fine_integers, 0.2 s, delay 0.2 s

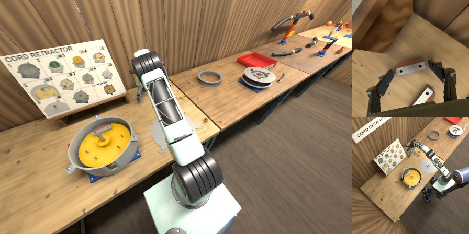R 724 -50 874, 17 20 -96, 77 -63 0, 110. Base. Camera -15 95 1461, 54 -34 -77, -52 -85 0
72374,-4997,87423,-27171,-12883,-3641,10975,0,0,0

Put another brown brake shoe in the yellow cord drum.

72368,-4983,87147,-27168,-12875,-3706,7676,-2,2,-1
